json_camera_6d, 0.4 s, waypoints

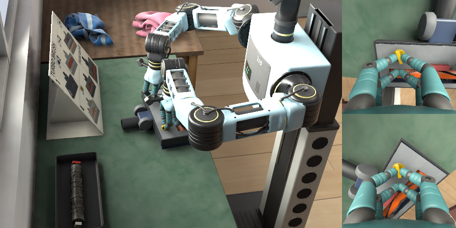R -51 -62 1714, -3 77 63, 65 -47 60, 2, tips 19 -10 128, 19 8 129, -19 5 129, -19 -5 128. L -1 32 1602, -4 77 64, -31 -61 73, 4, tips 19 10 130, 19 -10 130, -19 -6 128, -19 6 128. Base. Camera 1905, 4 -77 -63
{"right": {"position": [-0.051, -0.062, 1.714], "rotation": [-0.759, -0.427, 0.491, 0.650, -0.467, 0.599], "gripper": 0.002, "thumb": [0.019, -0.010, 0.128], "index": [0.019, 0.008, 0.129], "middle": [-0.019, 0.005, 0.129], "ring": [-0.019, -0.005, 0.128]}, "left": {"position": [-0.001, 0.032, 1.602], "rotation": [-0.951, 0.169, -0.258, -0.307, -0.613, 0.728], "gripper": 0.004, "thumb": [0.019, 0.010, 0.130], "index": [0.019, -0.010, 0.130], "middle": [-0.019, -0.006, 0.128], "ring": [-0.019, 0.006, 0.128]}, "base": [0.000, 0.000, 0.000]}

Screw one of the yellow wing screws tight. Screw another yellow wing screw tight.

{"right": {"position": [-0.068, -0.058, 1.709], "rotation": [0.157, -0.623, 0.766, 0.987, 0.121, -0.104], "gripper": 0.000, "thumb": [0.019, 0.012, 0.116], "index": [0.019, -0.026, 0.103], "middle": [-0.019, -0.028, 0.103], "ring": [-0.019, 0.028, 0.103]}, "left": {"position": [-0.004, 0.043, 1.589], "rotation": [-0.758, -0.433, 0.488, 0.652, -0.466, 0.598], "gripper": 0.000, "thumb": [0.019, -0.001, 0.125], "index": [0.019, 0.008, 0.122], "middle": [-0.019, 0.007, 0.122], "ring": [-0.019, -0.007, 0.122]}, "base": [0.000, 0.000, 0.000]}
